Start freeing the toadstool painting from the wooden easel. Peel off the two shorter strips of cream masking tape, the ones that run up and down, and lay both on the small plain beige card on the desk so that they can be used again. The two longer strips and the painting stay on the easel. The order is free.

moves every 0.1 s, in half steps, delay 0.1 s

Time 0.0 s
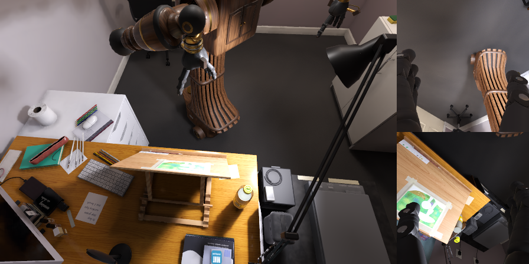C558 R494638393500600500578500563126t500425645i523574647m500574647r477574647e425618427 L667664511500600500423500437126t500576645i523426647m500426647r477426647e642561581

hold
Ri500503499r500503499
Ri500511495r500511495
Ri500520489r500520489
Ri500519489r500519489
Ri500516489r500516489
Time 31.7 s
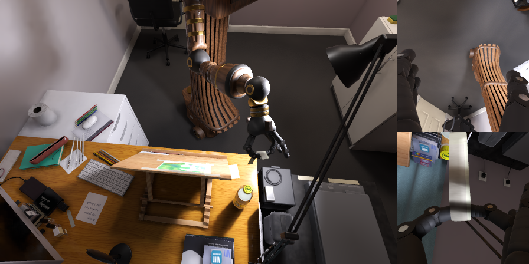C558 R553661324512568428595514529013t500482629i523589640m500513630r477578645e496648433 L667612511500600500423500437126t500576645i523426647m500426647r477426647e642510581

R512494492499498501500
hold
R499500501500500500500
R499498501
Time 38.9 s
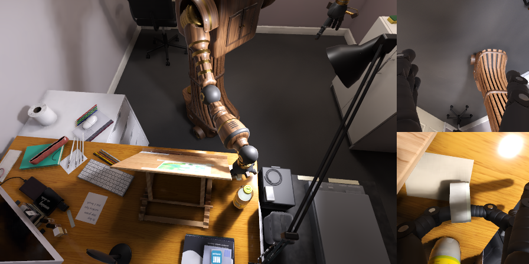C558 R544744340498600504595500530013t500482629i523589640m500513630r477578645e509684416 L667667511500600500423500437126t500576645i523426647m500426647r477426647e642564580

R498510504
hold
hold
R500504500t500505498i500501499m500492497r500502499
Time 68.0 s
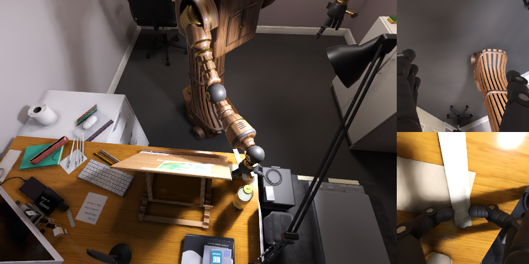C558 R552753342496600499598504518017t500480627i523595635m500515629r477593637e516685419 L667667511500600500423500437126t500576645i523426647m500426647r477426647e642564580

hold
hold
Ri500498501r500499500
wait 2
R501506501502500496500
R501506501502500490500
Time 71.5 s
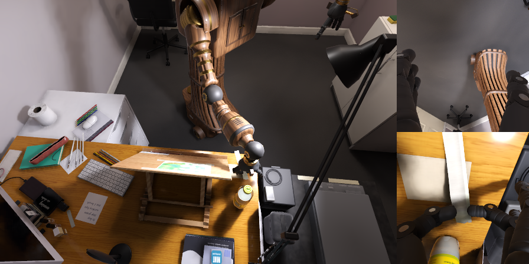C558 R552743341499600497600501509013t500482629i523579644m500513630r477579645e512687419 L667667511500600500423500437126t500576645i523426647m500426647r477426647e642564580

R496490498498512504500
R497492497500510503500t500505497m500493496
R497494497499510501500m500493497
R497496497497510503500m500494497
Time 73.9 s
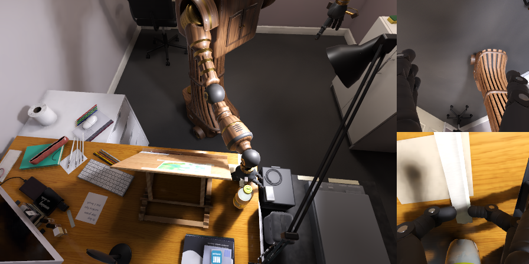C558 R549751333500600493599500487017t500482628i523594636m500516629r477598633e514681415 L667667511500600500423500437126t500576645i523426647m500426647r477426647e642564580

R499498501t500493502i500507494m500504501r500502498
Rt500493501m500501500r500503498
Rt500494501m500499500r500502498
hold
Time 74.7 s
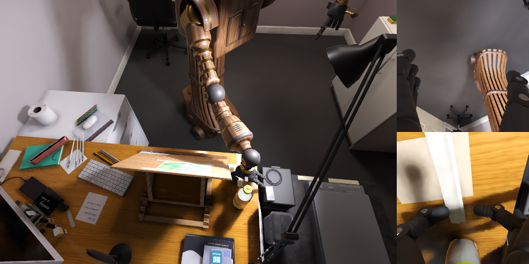C558 R549750333500600493599499487032t500473629i523603629m500522631r477603629e514681415 L667667511500600500423500437126t500576645i523426647m500426647r477426647e642564581

Rt500503500
Rt500499499m500503500
R506498500t500490500m500512502
R513496499t500484508m500520513
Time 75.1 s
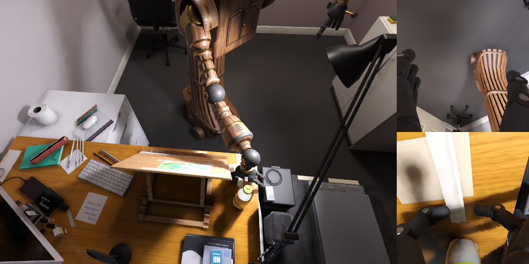C558 R549751333500600493599499487033t500473630i523603629m500523631r477603629e514681415 L667667511500600500423500437126t500576645i523426647m500426647r477426647e642564581

R516494499t500467515m500520514
R514492498t500463512m500520510
R511494498t500466505m500521505
R510500499m500513502
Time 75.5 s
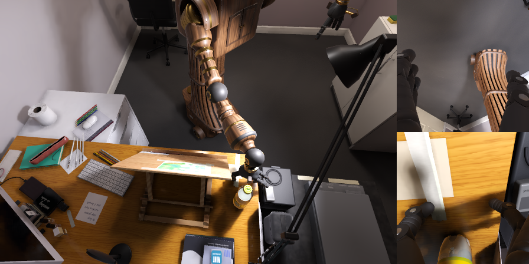C558 R552748333499600493599500487089t500442644i523603629m500549645r477603629e517678414 L667667512500600500423500437126t500576645i523426647m500426647r477426647e642564580

R511498498t500491499m500505501
R511496498t500508501m500501501
R510494499t500513501
R510494499t500512501
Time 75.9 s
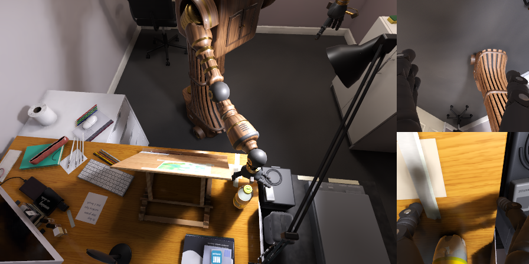C558 R555748332500600493599500487108t500432644i523603629m500558647r477603629e519676414 L667667511500600500423500437126t500576645i523426647m500426647r477426647e642564580

R507496499m500499500
R507498499
R506500500
R504498499
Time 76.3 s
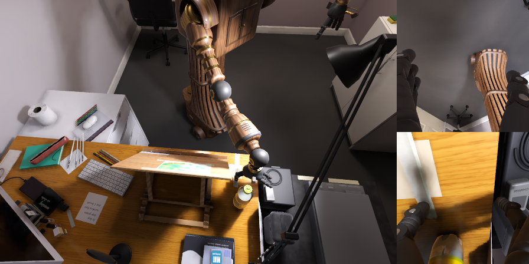C558 R556748332500600493599500487099t500440645i523603629m500557647r477603629e521674413 L667667511500600500423500437126t500576645i523426647m500426647r477426647e642564580

R504498499
hold
hold
hold
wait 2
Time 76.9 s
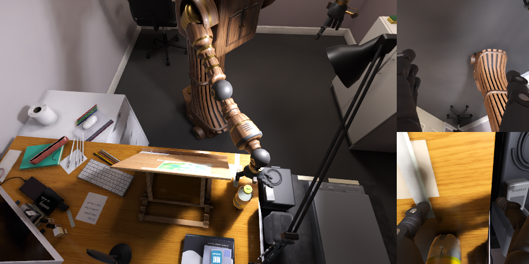C558 R557748332500600493599499487098t500441645i523603629m500557647r477603629e522673413 L667667511500600500423500437126t500576645i523426647m500426647r477426647e642564580

hold
R508494515499498501500
R515490529496496501500
R522494542493496501500
R524496551493496501500
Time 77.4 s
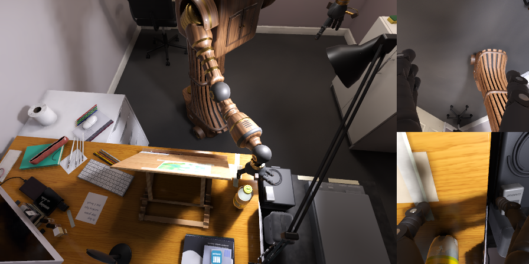C558 R559746336499600490599500488098t500441645i523603629m500557647r477603629e520679416 L667667511500600500423500437126t500576645i523426647m500426647r477426647e642564580

R519504545494496500500
R514512531494496500500
R506514516
R503512506
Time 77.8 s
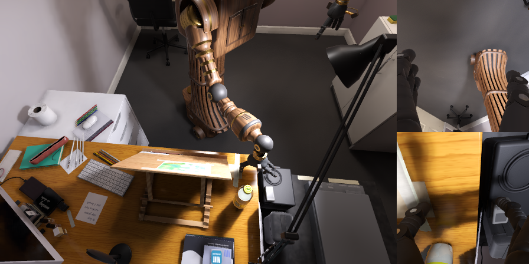C558 R563748345499599486600500491098t500441645i523603629m500557647r477603629e519691425 L667667511500600500423500437126t500576645i523426647m500426647r477426647e642564580

R506506500
R510506499501502499500
R516506497501504499500
R517504495501506499500t500504501
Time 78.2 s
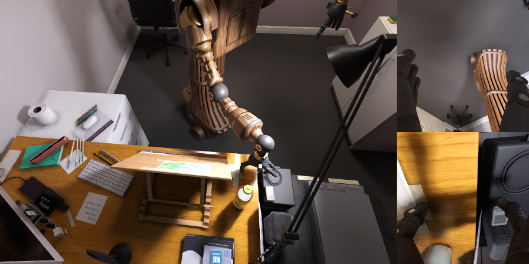C558 R565748345498599486600500490101t500438644i523603629m500557647r477603629e520691426 L667667511500600500423500437126t500576645i523426647m500426647r477426647e642564580

R516504497500506497500
R510504496t500506501
R507502499t500507501
R504498499
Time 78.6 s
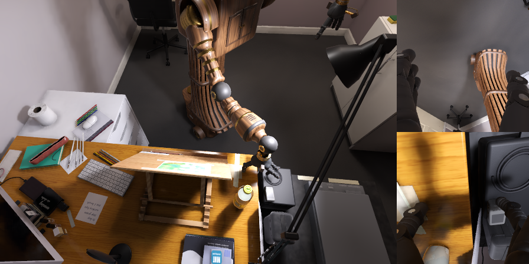C558 R567748344498599486599500487101t500438644i523603629m500557647r477603629e523688424 L667667511500600500423500437126t500576645i523426647m500426647r477426647e642564580

R501490499t500503501
R499486499
R499488499t500499500
hold
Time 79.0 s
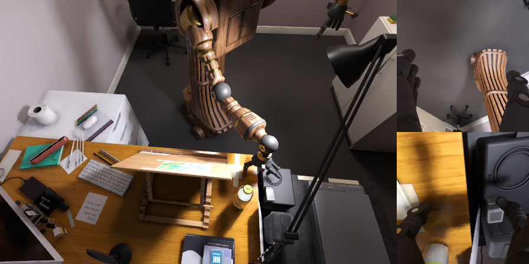C558 R568747344499599486599499487096t500443645i523603629m500557647r477603629e523688424 L667667511500600500423500437126t500576645i523426647m500426647r477426647e642564580

R500498500
Rt500499500
R499500501
R486496505501502499500
R468494510503502497500
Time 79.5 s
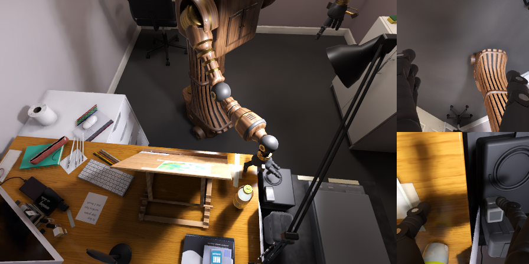C558 R568747344499599486599499487097t500442645i523603629m500557647r477603629e522688424 L667667511500600500423500437126t500576645i523426647m500426647r477426647e642564580

R455496513506502497500
R450498516507502496500
R453500513507504496500
R463504509506504497500
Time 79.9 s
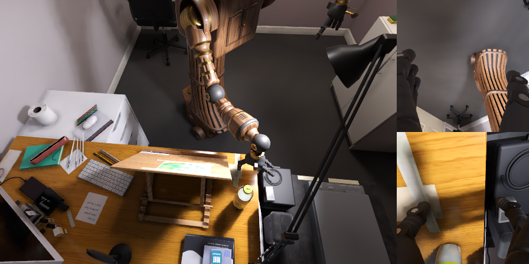C558 R559746346501599490599497485098t500442645i523603629m500557647r477603629e514693426 L667667511500600500423500437126t500576645i523426647m500426647r477426647e642564580

R477508507503502497500
R487512504
R496514501
R500510500
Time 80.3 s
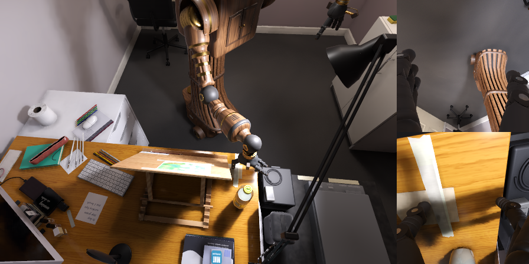C558 R553747348503600492599496484098t500442645i523603629m500557647r477603629e508696426 L667667511500600500423500437126t500576645i523426647m500426647r477426647e642564580

hold
hold
R501506501
R503504500
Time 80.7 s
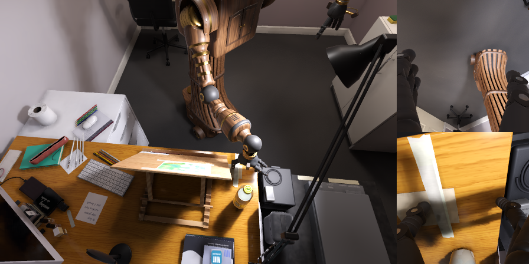C558 R553748348502600492599497484098t500441645i523603629m500557647r477603629e509695426 L667667511500600500423500437126t500576645i523426647m500426647r477426647e642564580

R507504499t500501500
R510502499
R514502498t500502500
R514502498t500503500
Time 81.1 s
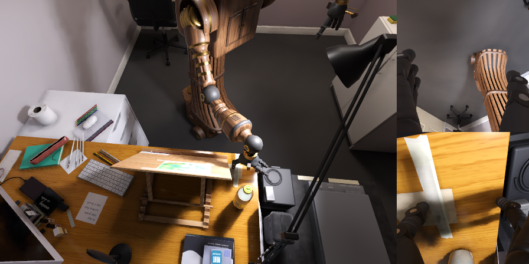C558 R554748348502600492599497484099t500440645i523603629m500557647r477603629e510695426 L667667511500600500423500437126t500576645i523426647m500426647r477426647e642564580

R514502498
R513502499t500504500
hold
hold
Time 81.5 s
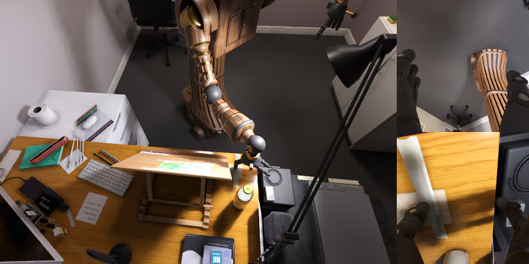C558 R557748348502600492599497484099t500440644i523603629m500557647r477603629e512694426 L667667511500600500423500437126t500576645i523426647m500426647r477426647e642564580

hold
hold
R506502497t500502501
R511502498500502500500
R514502498
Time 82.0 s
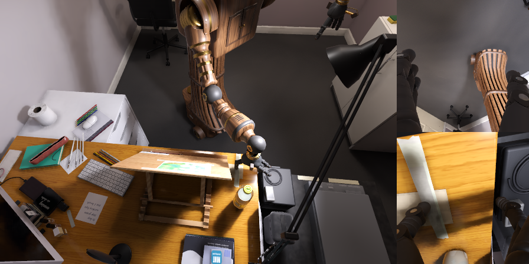C558 R558748347502600492599497484098t500442644i523603629m500557647r477603629e513693426 L667667511500600500423500437126t500576645i523426647m500426647r477426647e642564580

R514502498500502497500
R510502496500502497500
R506502497
R503498500
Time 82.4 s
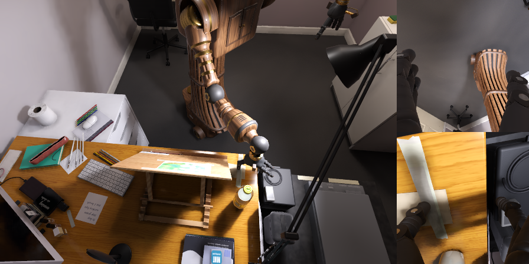C558 R560748347502600493598497482098t500441645i523603629m500557647r477603629e515692425 L667667511500600500423500437126t500576645i523426647m500426647r477426647e642564580

R500492500
R497482500497500500500
R499476501t500499500
R499484501497502500500
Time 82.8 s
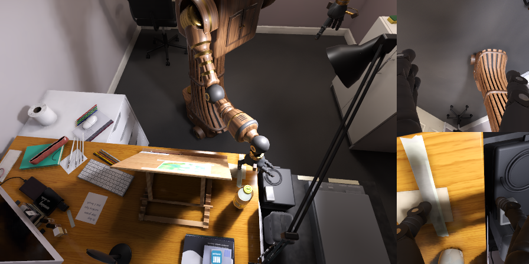C558 R561746347502600492598496482096t500443645i523603629m500557647r477603629e515692425 L667667511500600500423500437126t500576645i523426647m500426647r477426647e642564580

R499494501
R499500501500500500500
hold
R500494500t500504500m500497500
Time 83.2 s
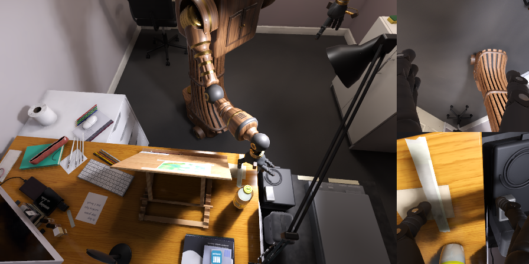C558 R560744347502600491598496481097t500442645i523603629m500557647r477603629e515693426 L667667511500600500423500437126t500576645i523426647m500426647r477426647e642564580

R500472500t500512500m500490500
R500448500497500500500m500489500
R500430508486500502500m500489498
R490426519474500504500t500505498m500489491
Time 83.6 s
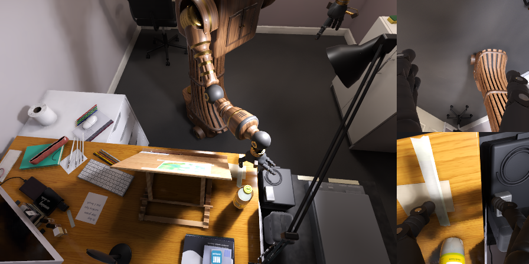C558 R560738347502599490598496481081t500450645i523603629m500549647r477603629e514692425 L667667511500600500423500437126t500576645i523426647m500426647r477426647e642564580

R459440520468500507500t500504497m500488486
R428456516467500508500t500505494m500489487
R416466514467500508500t500507491m500490492
R414470512465500509500t500512487m500491497
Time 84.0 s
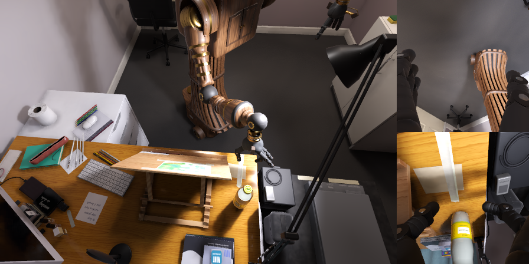C558 R552724350498595468598496483059t500456643i523603629m500533634r477603629e505701433 L667667511500600500422500437126t500576645i523426647m500426647r477426647e642564580

R416474511465500509500t500511489m500498499
R416474508464498508500t500508493m500496499
R413474508465498509500t500505497
R412474506465500509500t500504500
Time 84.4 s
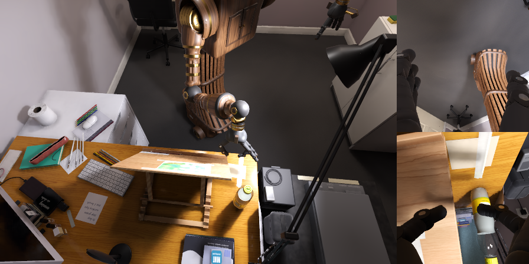C558 R533718352493582443599497484039t500470629i523603629m500526631r477603629e483707441 L667667511500600500423500437126t500576645i523426647m500426647r477426647e642564580

R414478499467498508500t500497504
R420482491470498508500t500503501
R437494481476498506500
R457506476484498503500
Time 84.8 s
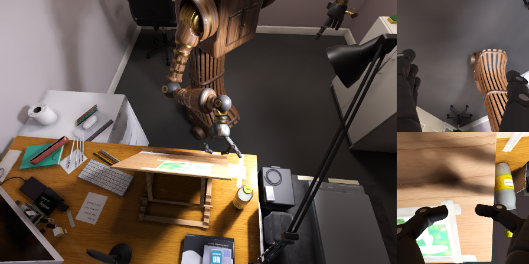C558 R514712352489565425599500486035t500471630i523603629m500524630r477603629e455701445 L667667511500600500423500437126t500576645i523426647m500426647r477426647e642564580

R477506483491498502500
hold
hold
hold
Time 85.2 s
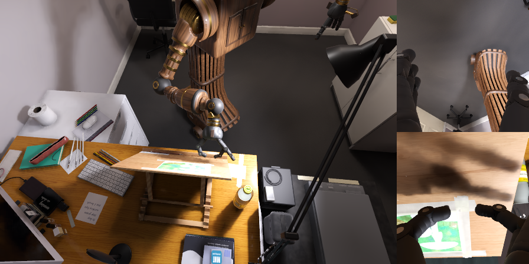C558 R508713348489558419599501487032t500474629i523603629m500524630r477603629e446696445 L667667511500600500423500437126t500576645i523426647m500426647r477426647e642564580

R497512484
R493524471
R496520474
R499512484
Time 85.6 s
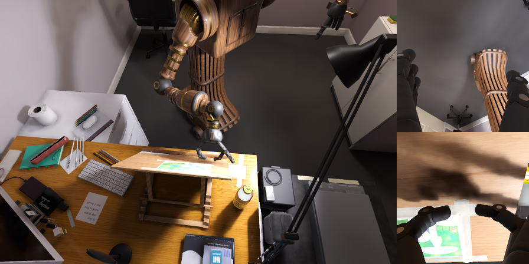C558 R507716345489558420599501487032t500475629i523603629m500524630r477603629e448697445 L667667511500600500423500437126t500576645i523426647m500426647r477426647e642564580

R499506490
R499502493
R499502496
R499504496
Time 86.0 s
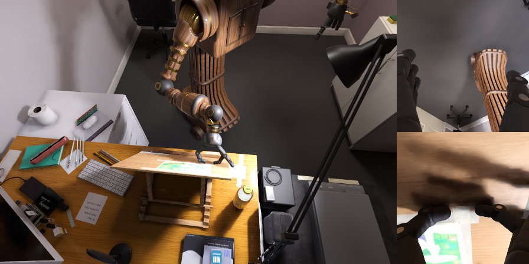C558 R507718342489558420599501487031t500475629i523603629m500524630r477603629e449697444 L667667511500600500423500437126t500576645i523426647m500426647r477426647e642564580

Rt500501499i500499501m500497500r500499501
R499504496t500504498i500497503m500493498r500495504
Rt500506497i500494505m500489496r500494505
Rt500506498i500493506m500492497r500494505
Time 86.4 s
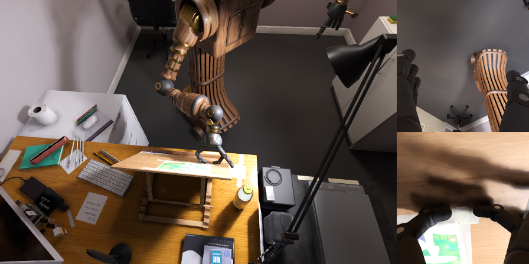C558 R507718342489558419599501487025t500477628i523601631m500519628r477600631e450698444 L667667511500600500423500437126t500576645i523426647m500426647r477426647e642564580

Rt500503500i500494505m500497500r500494505
R500502497t500504500i500494505m500499501r500494505
Rt500504500i500492506m500498501r500494505
R500504494t500505499m500497500r500494505
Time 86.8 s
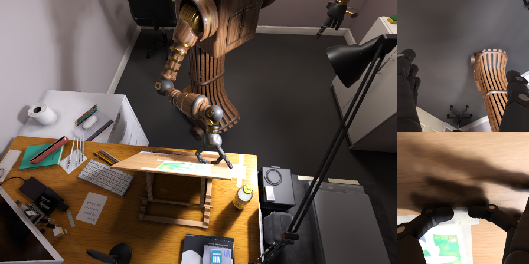C558 R507718342489558419599501487017t500479627i523597635m500514627r477597634e450698444 L667667512500600500423500437126t500576645i523426647m500426647r477426647e642564580

R499504493t500506499i500493505m500497500r500493505
Ri500493505r500493505
hold
Rt500506499m500497500
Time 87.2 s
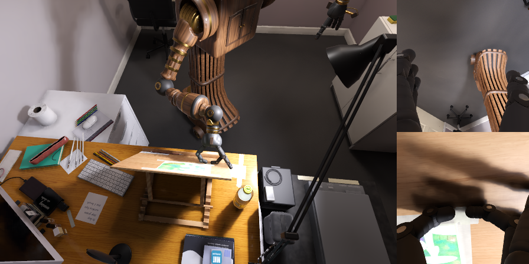C558 R507718342490558419599500488013t500481628i523595636m500511627r477595636e449697444 L667667512500600500423500437126t500576645i523426647m500426647r477426647e642564580

hold
Rt500507499
R499504496501502501500m500498500
Rt500507498
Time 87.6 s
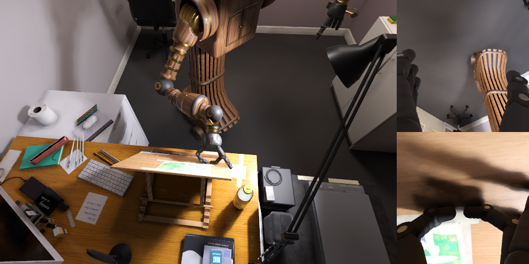C558 R507718342490558419599501488009t500482628i523595635m500508627r477595635e449697444 L667667512500600500423500437126t500576645i523426647m500426647r477426647e642564580

R499504496t500507498m500498500
Rt500508498m500498500
R500502497500500500500
Rt500508497m500498499
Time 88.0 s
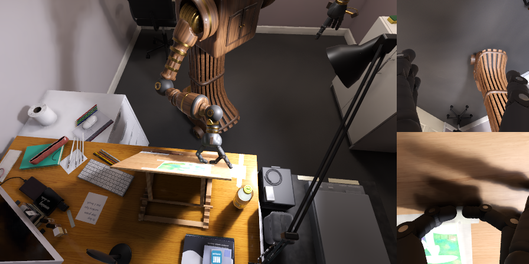C558 R507718342490559420599501488006t500483629i523595636m500506627r477595636e449697444 L667667512500600500423500437126t500576645i523426647m500426647r477426647e642564580

Rt500509497
Rm500498500
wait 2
R503502495500504500500t500507497i500495504m500501501r500496503
R504502496501504501500t500501498i500500499m500509502r500501499
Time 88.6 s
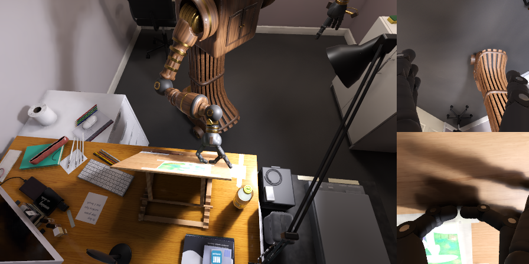C558 R507718342490559420599501488003t500484630i523595636m500504627r477595636e448697444 L667667512500600500423500437126t500576645i523426647m500426647r477426647e642564580

Rt500493500i500504497m500517503r500502499
Rt500491499m500518502r500507493
R501500499499504501500t500491500i500505496r500506495
Rt500491501i500504496m500507501
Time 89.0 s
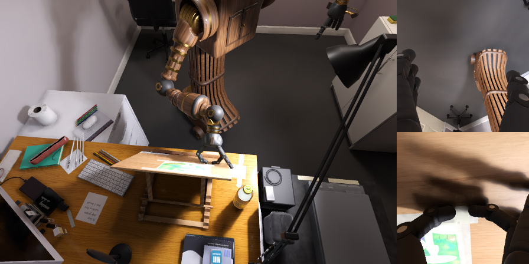C558 R508718342489559420599501487020t500480629i523597634m500518630r477598634e450698444 L667667511500600500423500437126t500576645i523426647m500426647r477426647e642564580

Rt500495500i500504496m500504501
R499500499t500499500i500504496m500503501r500502498
R499502496t500501500i500502498m500503501
R499504493501502501500i500505496r500501499
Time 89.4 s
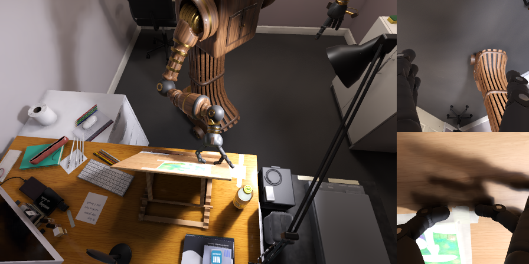C558 R508718342487558420599502486033t500473629i523598633m500523630r477602630e452699444 L667667511500600500423500437126t500576645i523426647m500426647r477426647e642564580

R499506490i500502498m500503502r500503498
R499508490i500503497m500503503
R498508491500500500500i500504496r500501499
Rm500504504
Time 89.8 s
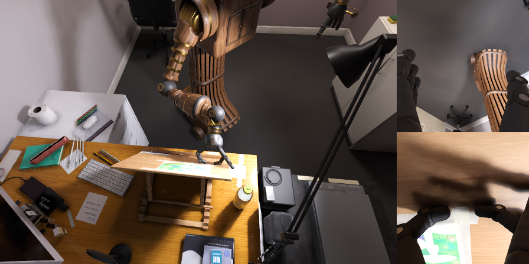C558 R508718341487559420599502485031t500474629i523598634m500523629r477602630e453699444 L667667512500600500423500437126t500576645i523426647m500426647r477426647e642564580

hold
hold
Rt500508501m500494503
R495508491t500501500i500504496m500500501
Rt500503499i500502498m500496500r500497502
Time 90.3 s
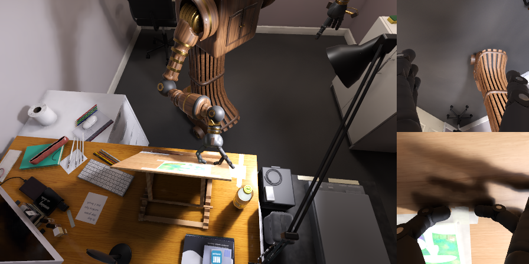C558 R508718341487558420599502486029t500475629i523598633m500522629r477602629e452699444 L667667512500600500423500437126t500576645i523426647m500426647r477426647e642564580

Rt500504498i500499501m500494498r500494505
Ri500496503r500494505
R496506493i500494504r500494505
Rt500503500i500493505m500497500r500494505
